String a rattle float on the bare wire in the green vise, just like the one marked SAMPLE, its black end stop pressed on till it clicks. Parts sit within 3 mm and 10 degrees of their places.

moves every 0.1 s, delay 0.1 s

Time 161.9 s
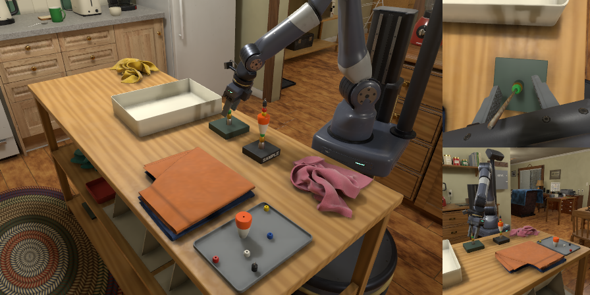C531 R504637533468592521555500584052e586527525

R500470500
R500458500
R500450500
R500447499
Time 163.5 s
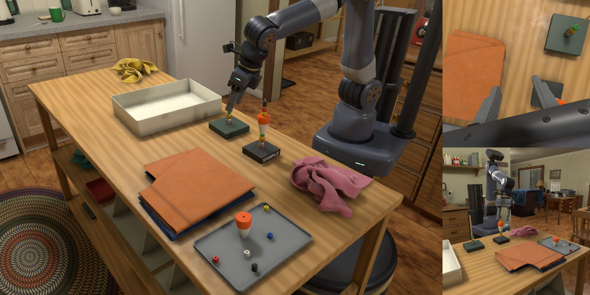C531 R507610478471595513540499592052e592527512

R503510448498495498500
R503509448499495497500
R502509448499494497500
R502510448498494498500
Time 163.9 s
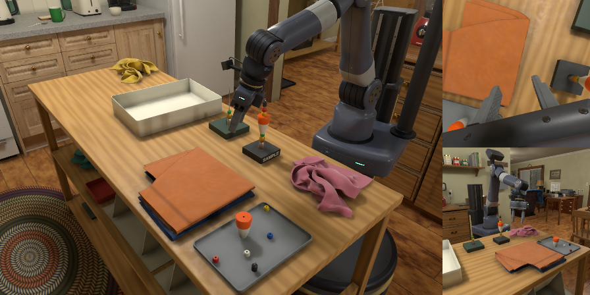C531 R509614455474596510532499595052e585532501

R503510448498494498500
R503509448499495498500
R502509449499495498500
R503510449499495498500
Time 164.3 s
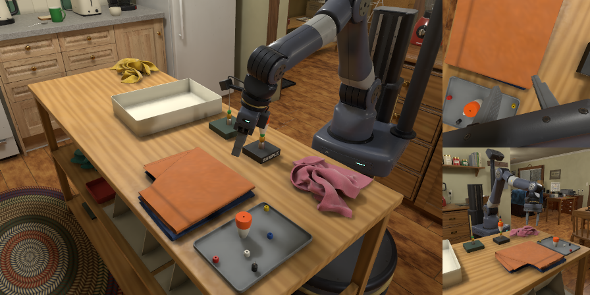C531 R510618432476597507525499597052e580540487

R503511449499495498500
R503513449499495499500
R502515451499496499500
R502520454499496499500
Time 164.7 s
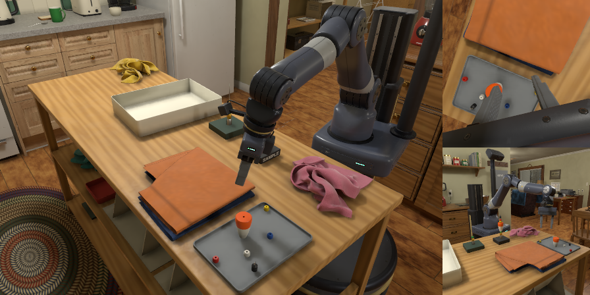C531 R511624409478597505518499598052e575554473

R502525461499497499500
R502526476499498499500
R501522490
R500513498
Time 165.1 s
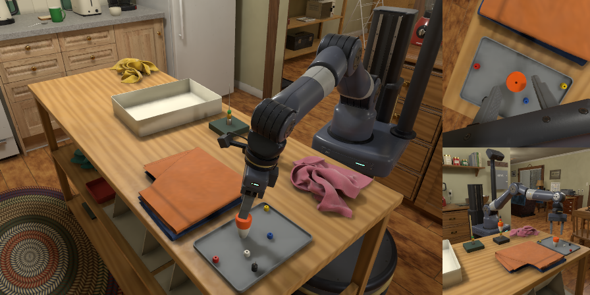C531 R512635397480598504515499599052e572566464

hold
hold
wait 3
R500499502
hold
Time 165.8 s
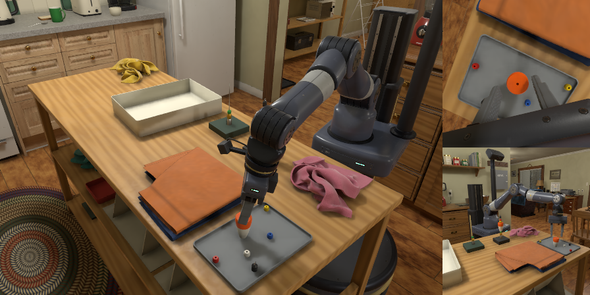C531 R512636397479598503515500599052e572566464

hold
hold
R499508502
R499516502
R499517502
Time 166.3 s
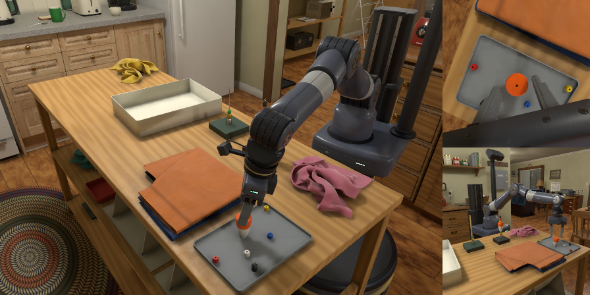C531 R512640398479598503515500599052e572566464

R500513502
R500507501
hold
hold
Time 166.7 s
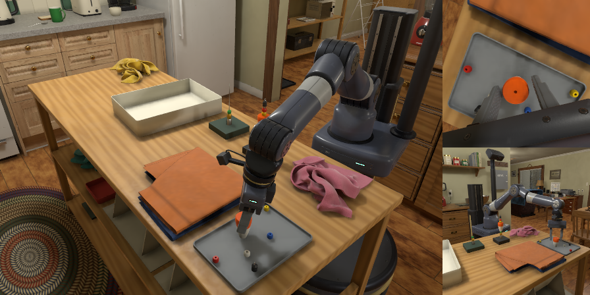C531 R512644398479598503515500599052e571567463

hold
R500499501500500500480
hold
hold
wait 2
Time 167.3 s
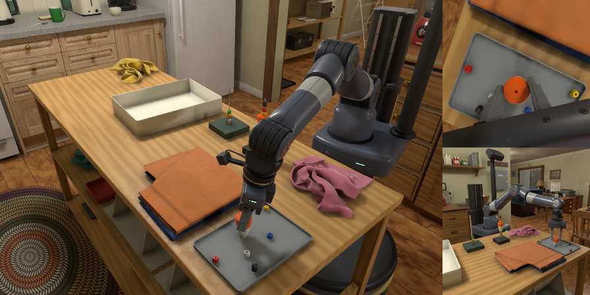C531 R512644398479598503515500599038e571568463

hold
R500493502
R500481502
R500469508500501500500
R500462519500504500500
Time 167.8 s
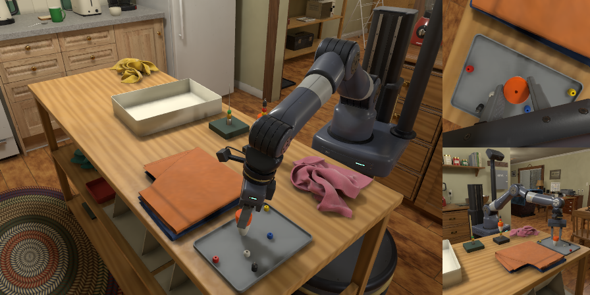C531 R512638398479598503515500599037e572564465

R499463532500507500500
R499469542500509500500
R499476548500511500500
R498480551500511500500
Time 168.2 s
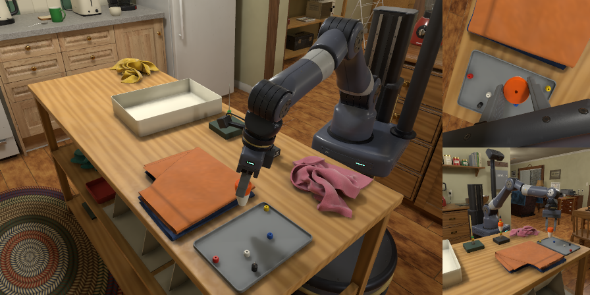C531 R511624413480598505526500597037e575550477

R498483551500511500500
R498483551501512499500
R499483551501513499500
R499483551500513500500
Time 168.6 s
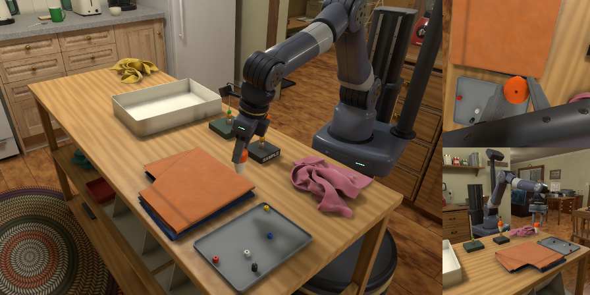C531 R510617435481598509543500590037e579539490

R499482551500513500500
R499483551501514500500
R499484550501514500500
R499483551501513500500
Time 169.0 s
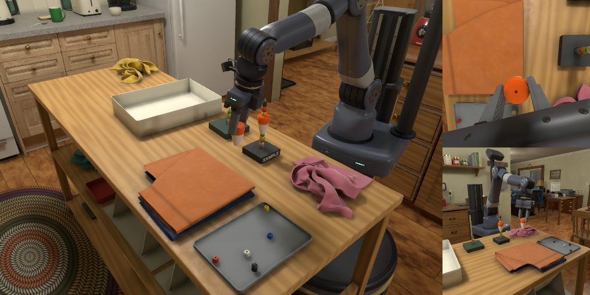C531 R509610457483598512560500580037e584532502

R498483551500513500500
R498483551500514500500
R499483551501514500500
R499483550501513500500
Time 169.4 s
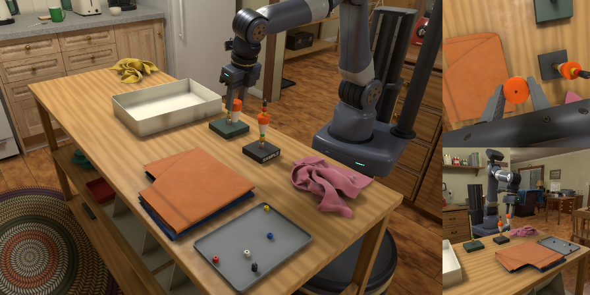C531 R508602479486598515575501566037e588528512

R499484550500512500500
R499485551500511500500
R499488551501511500500
R498491551501511500500
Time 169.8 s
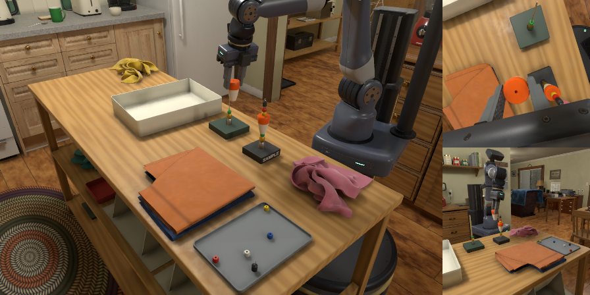C531 R507596501489598517586501551037e592526519

R498496552501510500500
R499500551500509500500
R499503543500506500500
R499504533501503500500
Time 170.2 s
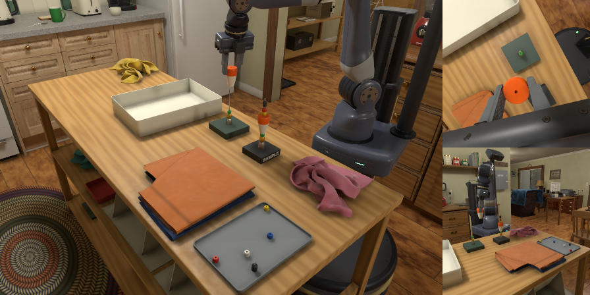C531 R506595523492598518592500538037e593525525

R499503521
hold
hold
hold
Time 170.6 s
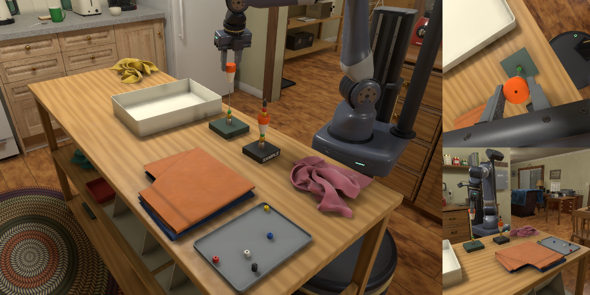C531 R505596531492598520593500537037e593525526

hold
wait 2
R501501499
hold
R500500500
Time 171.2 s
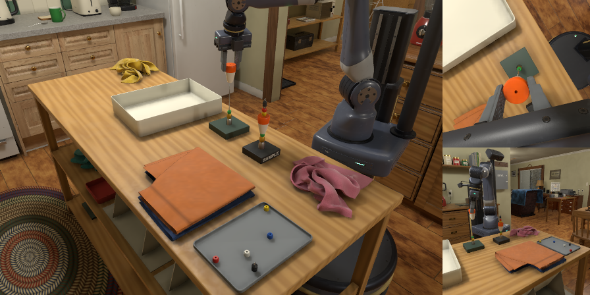C531 R505596530492598520593500537037e593525526

hold
hold
R500500502
R500501504
R500502505
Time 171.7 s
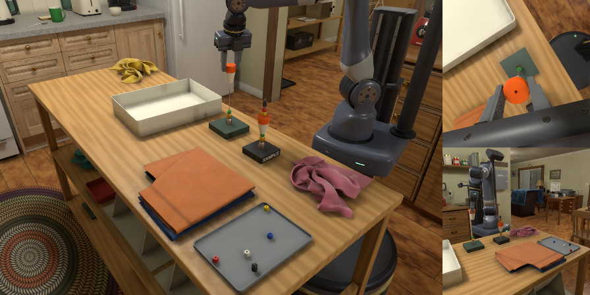C531 R505596531492598520593500537037e593525526

R500502506
R499502505
R500504503
R500505501
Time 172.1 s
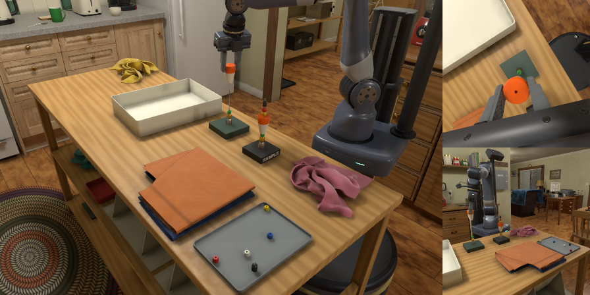C531 R505597533492598520593500537037e592525526

R500505500
R500505500
R501503500
hold
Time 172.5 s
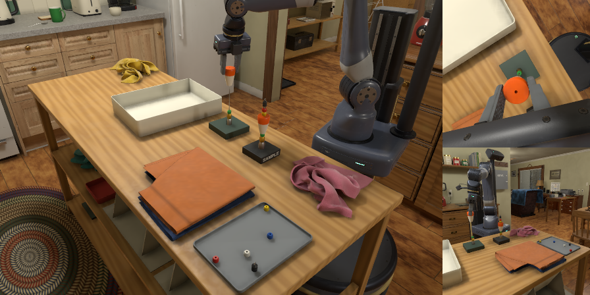C531 R505600533492598520593500537037e592525526

hold
hold
R500510500
R500521500
R501531500
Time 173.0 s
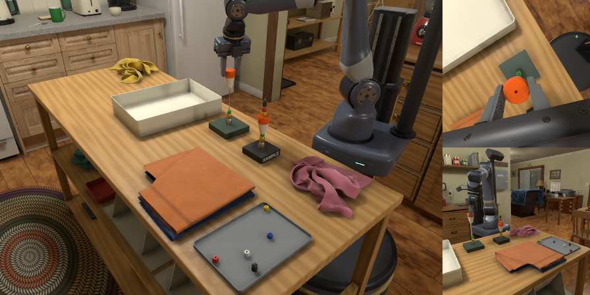C531 R505604533492598520593500537037e591526526

R501536499
R501536499
R501531500
R501524500
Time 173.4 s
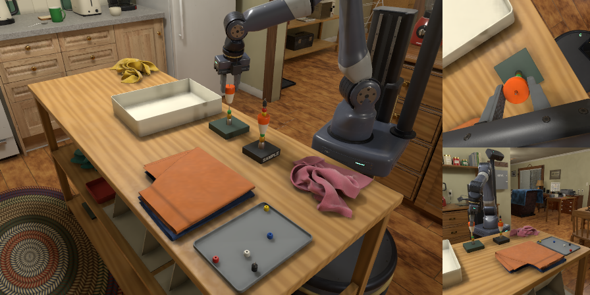C531 R505619533492598520593500537038e586527526

R501516500
R501508500
hold
hold
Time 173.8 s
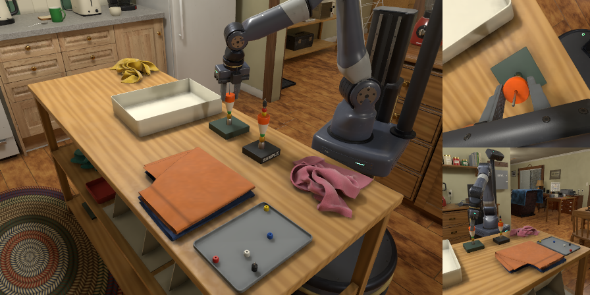C531 R505624533492598520593500537037e584528526

R500500500499500500510
hold
R500499500500500500500
hold
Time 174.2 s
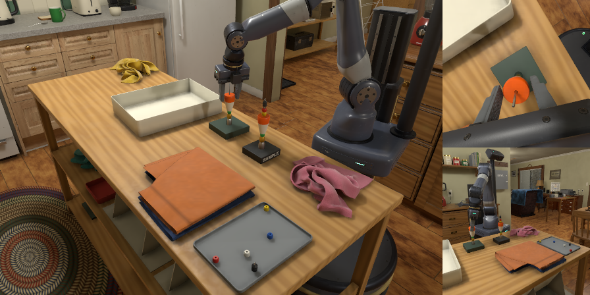C531 R505624533492598519593500537047e584528526

R501497500
R501484500
R500469499
R500457495500502500500
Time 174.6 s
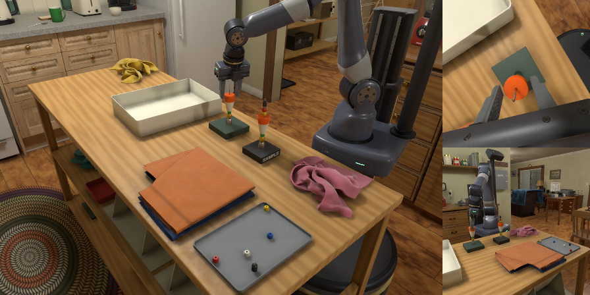C531 R505617533492598519593500537047e587527526

R502455489500504500500
R506470472499507499500
R509491456498511499500
R510505449498513499500
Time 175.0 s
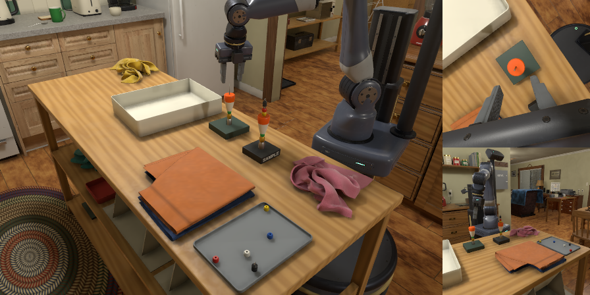C531 R507605521495598518596500527047e591526523

R511512448498514499500
R511515448497515500500
R511516448497516500500
R511516449497517500500
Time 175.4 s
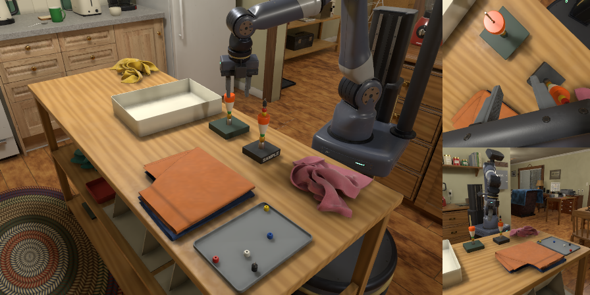C531 R512610499499599516600500505047e588527517

R510517448496518500500
R510516448496518500500
R510516449496518500500
R510516449496518501500
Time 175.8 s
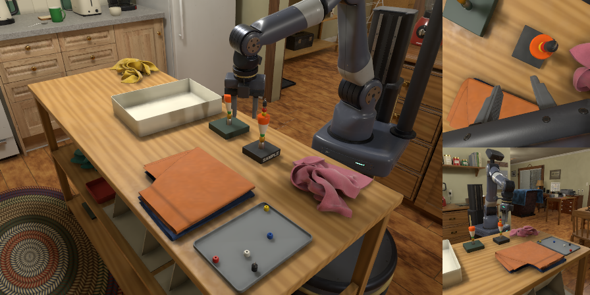C531 R517618476502599511597500478047e584530509

R510515448497518501500
R510515448497517501500
R510516449497517502500
R509516450497517502500
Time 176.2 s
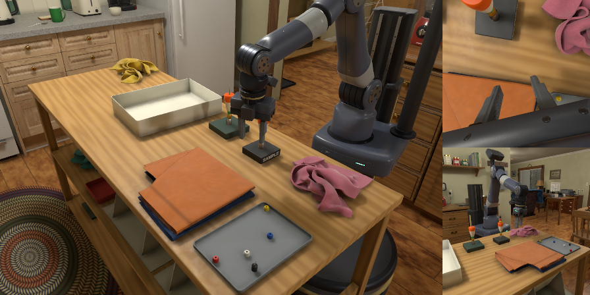C531 R521625453503600506588501453047e581534498

R509517449497516502500
R509518450497515502500
R509521453497514502500
R508526456497513501500
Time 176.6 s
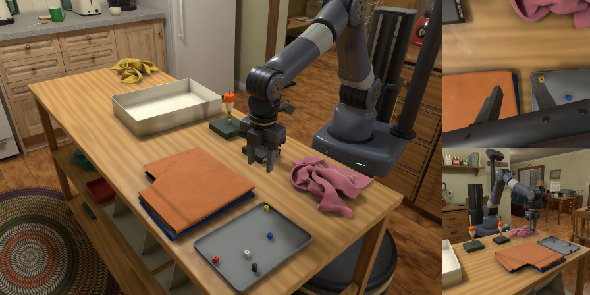C531 R526633431501600502575501434047e578541486

R507529462498511501500
R504528477499507501500
R502524490499504501500
R501514498
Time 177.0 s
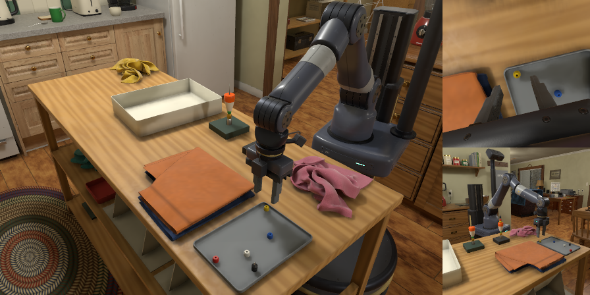C531 R528645419500600501566500425047e576549478

hold
hold
hold
hold
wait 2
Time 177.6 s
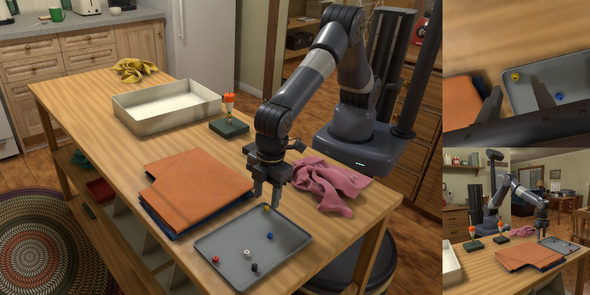C531 R528646419500600500566500425047e576549477

R500498502
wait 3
R500499501500500500472
hold
hold
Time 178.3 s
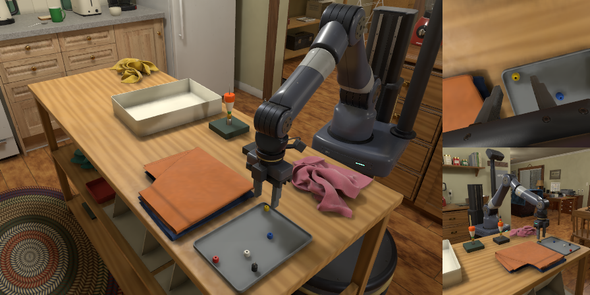C531 R528646420500600500566500425043e576549478

hold
hold
hold
R501505501
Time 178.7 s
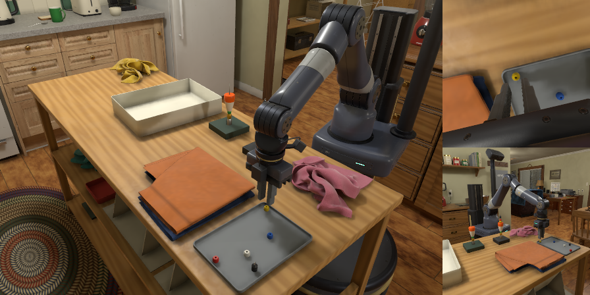C531 R528646420500600500566500425019e576549478

R501514501
R500519500
R500517501
R500511501
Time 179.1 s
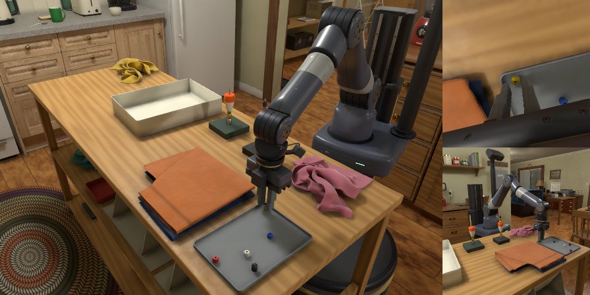C531 R528652419500600500566500425019e574552476

R500504501
hold
hold
R501500501500500500489
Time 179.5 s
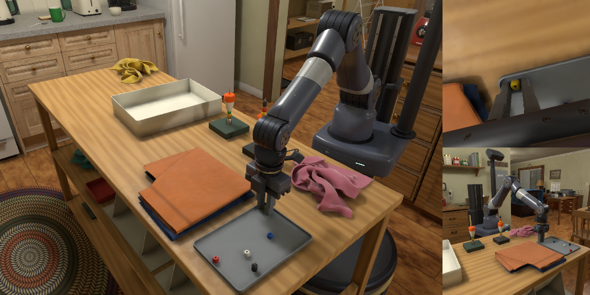C531 R528654419500600500566500425019e574552475

hold
hold
R500499501
R500492501
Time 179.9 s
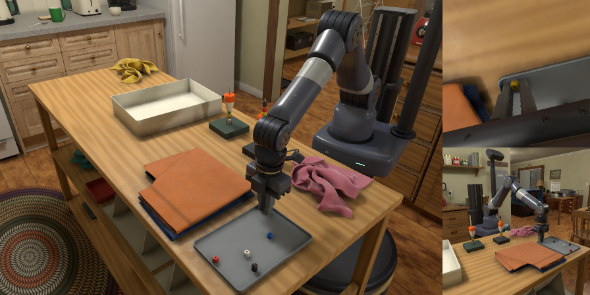C531 R528654419500600500566500425013e574552475

R500481502
R499469508499497500500
R497461518499493500500
R495461530500489500500
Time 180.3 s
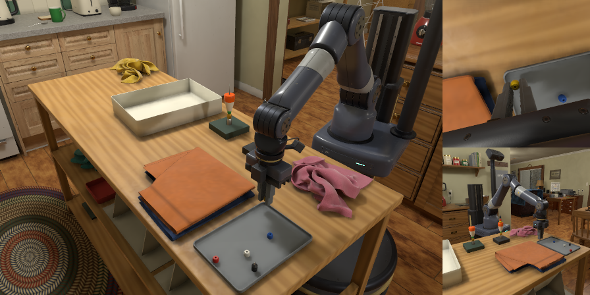C531 R527643423500600499570500429013e577546481

R493468539501486500500
R492474545501484500500
R492478547500483499500
R492479548500482499500
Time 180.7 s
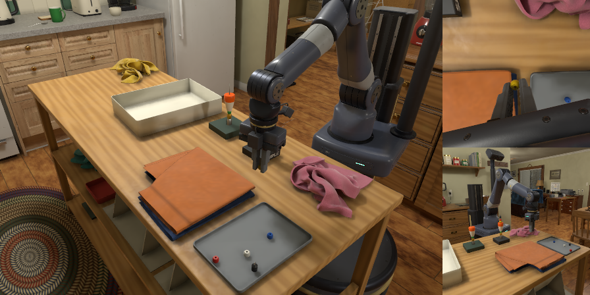C531 R523631441500600500585500447013e580537494

R492481546500482500500
R492482545500482500500
R493483543501482500500
R493483542501482500500
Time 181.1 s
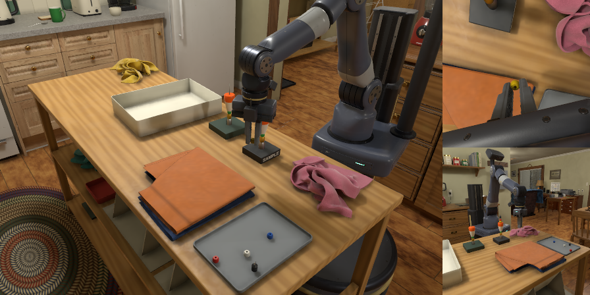C531 R520623461500600500596500472013e584531505

R492482542500482500500
R492483543500482500500
R493483543500481500500
R493482543500481500500
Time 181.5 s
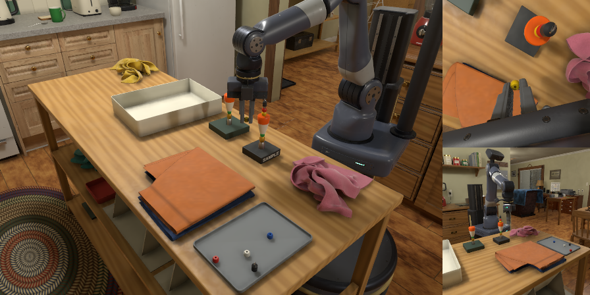C531 R517616477500600500600500496013e587528512

R492482543501482500500
R492482545501482501500
R492483546500482500500
R491485549500482500500
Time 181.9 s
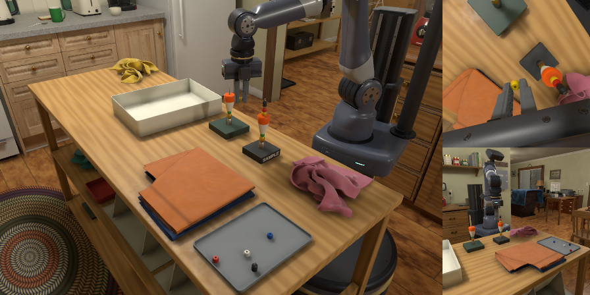C531 R512608499500600500596500527013e591526520

R491489550500483500500
R491494550500485500500
R491499549501486500500
R492503543501490500500
